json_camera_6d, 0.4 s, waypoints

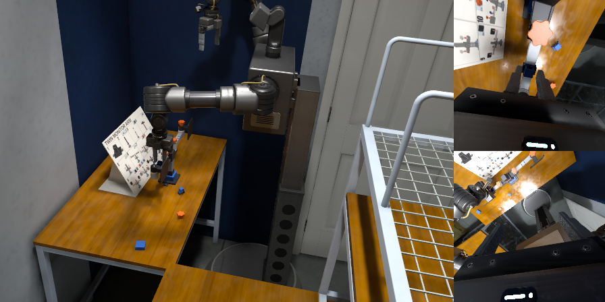R -76 -463 1839, -7 86 50, 53 -39 75, 110. L -304 41 1914, -7 86 50, 98 17 -14, 29. Base. Camera 2013, 7 -86 -50
{"right": {"position": [-0.076, -0.463, 1.839], "rotation": [-0.847, -0.319, 0.425, 0.527, -0.392, 0.754], "gripper": 0.110}, "left": {"position": [-0.304, 0.041, 1.914], "rotation": [0.209, -0.477, 0.854, 0.975, 0.167, -0.145], "gripper": 0.029}, "base": [0.000, 0.000, 0.000]}

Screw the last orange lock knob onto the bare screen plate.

{"right": {"position": [-0.076, -0.463, 1.840], "rotation": [-0.847, -0.319, 0.426, 0.527, -0.392, 0.754], "gripper": 0.110}, "left": {"position": [-0.277, -0.006, 1.883], "rotation": [-0.002, -0.503, 0.864, 0.997, 0.062, 0.039], "gripper": 0.046}, "base": [0.000, 0.000, 0.000]}
